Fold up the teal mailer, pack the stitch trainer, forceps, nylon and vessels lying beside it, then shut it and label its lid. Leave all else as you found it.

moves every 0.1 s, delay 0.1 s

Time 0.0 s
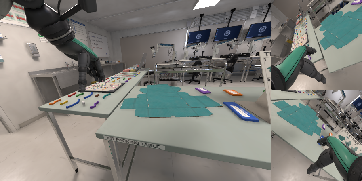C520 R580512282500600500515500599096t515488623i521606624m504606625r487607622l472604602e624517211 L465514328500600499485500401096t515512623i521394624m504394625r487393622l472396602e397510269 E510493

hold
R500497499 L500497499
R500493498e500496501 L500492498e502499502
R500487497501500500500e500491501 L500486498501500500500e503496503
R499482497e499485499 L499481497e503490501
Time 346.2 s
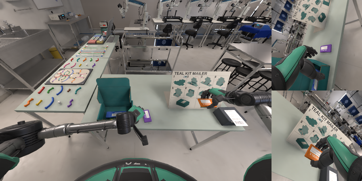C546 R607609336501600509501491600050t514513624i521578625m505578625r487578622l472574609e610581225 L503626317482596520429502429080t515501625i521406626m504406626r488406622l473405607e409579278 E500545

L522505511500518500500e509494514
L521506515500518501500
L520507519500519500500
L519508522500519500500
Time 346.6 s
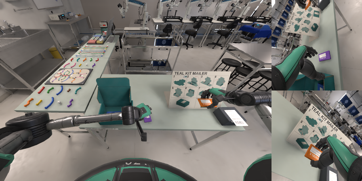C546 R607609336501600509501491600050t514513624i521578625m505578625r487578622l472574609e610580225 L513628322487596525413501450080t515501625i521406626m504406626r488406622l473405607e413576284 E500545

L517510525500518500500
L516511528499518500500
Rt501522497m500494499 L514511527499516500500
L512508523500513500500
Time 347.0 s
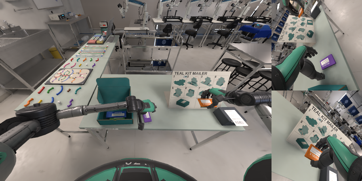C546 R607609336501600509501491600050t514513624i521578625m505578625r487578622l472574609e610580225 L520632333493596526403500475080t515501625i521406626m504406626r488406622l473405607e419571291 E500545

L507504513500508500500
hold
L499500500
hold
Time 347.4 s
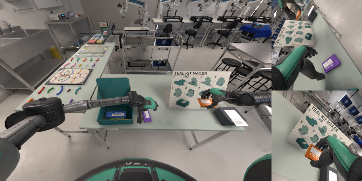C547 R607609336500600509501491600050t514513624i521578625m505578625r487578622l472574609e610580225 L523634337495596527401499484080t515501625i521406626m504406626r488406622l473405607e424569295 E500545

hold
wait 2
L500500501
hold
hold
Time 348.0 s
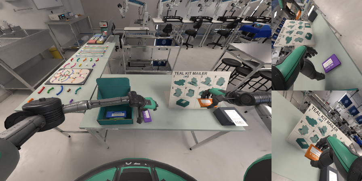C546 R607609336500600509501491600050t514513624i521578625m505578625r487578622l472574609e610580225 L523634337495596527401500484080t515501625i521406626m504406626r488406622l473405607e424569295 E500545

hold
L500513500499500499500
Rt502522496m500494498 L500528501497500499500
L500536500496500499500
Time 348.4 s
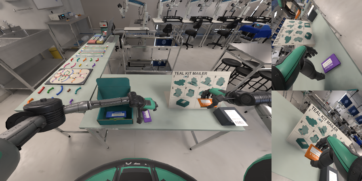C546 R607609336500600509501491600050t514513624i521578625m505578625r487578622l472574609e610580225 L523637338496596526401500484080t515501625i521406626m504406626r488406622l473405607e424569295 E500545

L501535500497500499500
L500531500
L500524500
L500517500500500500500
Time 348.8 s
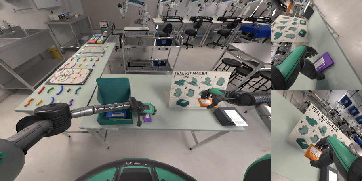C547 R607609336500600509501491600050t515513624i521578625m504578625r487578621l472574609e610580225 L523651338497597522401500484080t515501625i521406626m504406626r488406622l473405607e428574293 E500545

L500512499
L499506500
hold
hold
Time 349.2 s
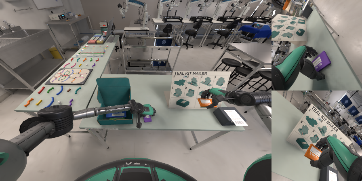C546 R607609336501600509501491600050t515513624i521578625m504578625r487578621l472574609e610580225 L523655338497597522401501484080t515501625i521406626m504406626r488406622l473405607e430576292 E500545

hold
Lt500496500i500504500m500505500r500504500l500504502
hold
Lt500496500m500505500r500504500
Rt500521497i501489499r500498500 Lt500496500i500505500m500505500r500504500l500504501
Lt500496500m500505500r500504500l500507501
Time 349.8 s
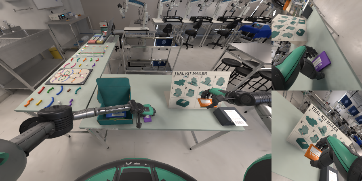C546 R607609336500600509501491600050t515513624i521578625m504578625r487578621l472574609e610580225 L523655338498597522401501484073t515497625i521407625m504411626r488410622l473408608e430576292 E500545

Lt500496500i501505500m500505500r500504500
Lt500496500i501506500m500505500r500505500l500505500
Lt500496500m500505500l500504500
Lt500496500i500507501m500505500r500505500l500504500
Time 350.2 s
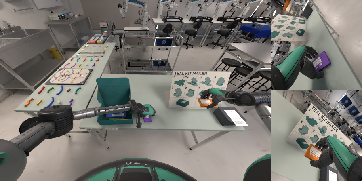C546 R607609336500600509501491600050t515513624i522578625m504578625r487578622l472574609e610580225 L523655338498597522401501484065t515493625i521410625m504417626r488415622l473416609e430576292 E500545

Lt500496500m500505500r500505500l500505500
Lt500496500m500505500r500505500l500504500
Lt500496500i500504500m500506500r500505500l500504500
Lt500501500m500500499r500505500l500504500
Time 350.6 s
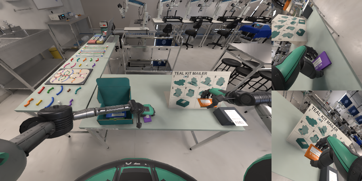C546 R607609336500600509501491600050t515513624i522578625m504578625r487578622l472574609e610580225 L523655338498597522401501484058t515490625i521412626m504422626r488421622l473421609e430576292 E500545

Lr500505500l500504500
Li501504500r500506500l500504500
Li501505500r500506500l500505500
Lr500506500l500505500
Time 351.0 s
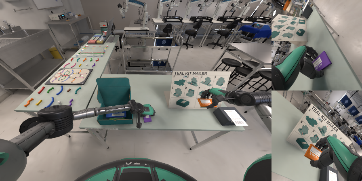C546 R607609336500600509501491600050t515513624i522578625m504578625r487578622l472574609e610580225 L523655338498597522401501484058t515491625i521413625m504422625r488427622l473426609e430576292 E500545

Li500505500r500506500l500505500
Li500505500r500506500l500505500
Lr500506500l500505500
Li500505500r500506500l500505500
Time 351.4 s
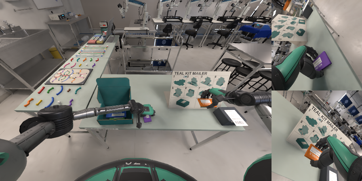C546 R607609336500600509501491600050t515513624i522578625m504578625r487578622l472574609e610580225 L523655338498597522401501484058t515491625i521414625m504422625r488435622l473432609e430576292 E500545

Li500506500r500506500l500505500
Lr500506500l500505500
Lr500506500l500505500
Li501505500r500506499l500505500
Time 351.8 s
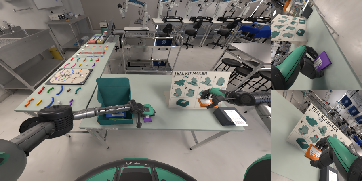C546 R607609336500600509501491600050t515513624i522578625m504578625r487578622l472574609e610580225 L523655338498597522401501484057t515491625i520416625m504422625r488442622l472438609e430576292 E500545

Lr500505499l500505500
Li501505500l500506500
Li500505500r500502500
Li500505500
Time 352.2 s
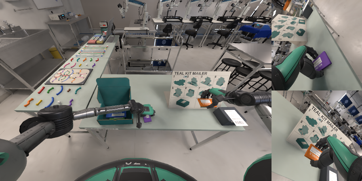C546 R607609336500600509501491600050t515513624i522578625m504578625r487578622l472574609e610580225 L523655338498597522401501484056t515491625i521417625m504422625r488448621l472445609e430576292 E500545

hold
Li500505500
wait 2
Lt500488499i500503500m500501500r500476500l500479500
Lt501480498i500507500m500503500l500476500
